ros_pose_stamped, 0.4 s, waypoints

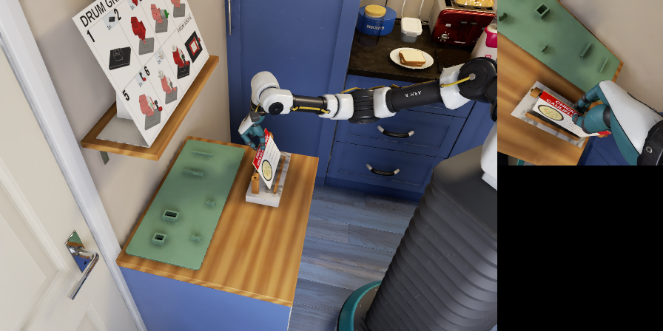R 429 -543 143, -33 28 -90, 67 -59 -44, 0, tips 16 38 124, 24 51 126, 8 51 124, -10 43 56, -22 42 51. Base. Camera 874 289 979, -31 -64 -70, -90 44 0
pose: {position: {x: 0.4285, y: -0.5427, z: 0.1432}, orientation: {x: -0.888, y: -0.402, z: 0.096, w: 0.203}}
gripper: {position: 0.0000}
thumb: {thumb_x: 0.0158, thumb_y: 0.0380, thumb_z: 0.1240}
index: {index_x: 0.0236, index_y: 0.0511, index_z: 0.1256}
middle: {middle_x: 0.0083, middle_y: 0.0507, middle_z: 0.1244}
ring: {ring_x: -0.0098, ring_y: 0.0430, ring_z: 0.0560}
little: {little_x: -0.0218, little_y: 0.0421, little_z: 0.0510}
base: {forward: 0.0000, left: 0.0000, turn_left: 0.000}

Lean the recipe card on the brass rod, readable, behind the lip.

pose: {position: {x: 0.4271, y: -0.5440, z: 0.1435}, orientation: {x: -0.888, y: -0.401, z: 0.096, w: 0.203}}
thumb: {thumb_x: 0.0181, thumb_y: 0.0542, thumb_z: 0.1180}
index: {index_x: 0.0211, index_y: 0.0420, index_z: 0.1218}
middle: {middle_x: 0.0056, middle_y: 0.0412, middle_z: 0.1189}
ring: {ring_x: -0.0099, ring_y: 0.0432, ring_z: 0.0560}
little: {little_x: -0.0212, little_y: 0.0413, little_z: 0.0517}
